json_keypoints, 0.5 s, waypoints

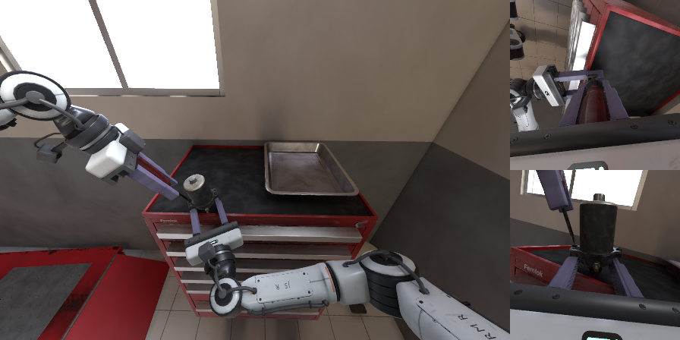R 530 163 32, 90 41 15, 40 -91 9, 55. L 483 221 112, 28 -38 -88, 90 43 10, 32. Camera 159 3 388, 83 2 -56, 2 -100 0
{"right": {"points": [421.9, 114.3, 13.3, 515.2, 197.3, 28.2, 544.9, 128.5, 34.8]}, "left": {"points": [449.3, 265.7, 217.9, 505.9, 231.7, 114.4, 459.4, 209.6, 109.1]}}

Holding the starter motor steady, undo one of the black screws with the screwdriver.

{"right": {"points": [421.8, 113.5, 12.5, 517.3, 191.5, 27.7, 542.8, 132.3, 33.4]}, "left": {"points": [446.6, 278.3, 213.4, 490.2, 221.2, 116.7, 472.7, 228.6, 106.8]}}
